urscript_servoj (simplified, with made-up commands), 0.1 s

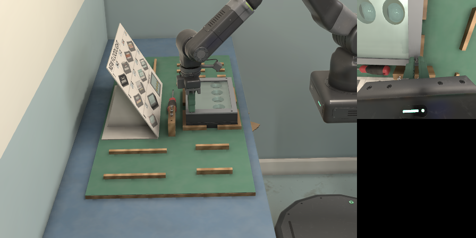R joints -19 53 77 0 50 -168, 610 121 91, 0 0 -100, -12 99 0, 8. Torso joints 526. Base. Camera 618 1711 932, 2 -87 -49, -100 -1 -3
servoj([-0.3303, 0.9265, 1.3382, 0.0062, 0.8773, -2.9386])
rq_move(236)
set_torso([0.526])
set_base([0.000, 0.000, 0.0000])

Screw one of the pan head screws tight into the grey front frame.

servoj([-0.3315, 0.9291, 1.3377, 0.0064, 0.8754, -2.7325])
rq_move(255)
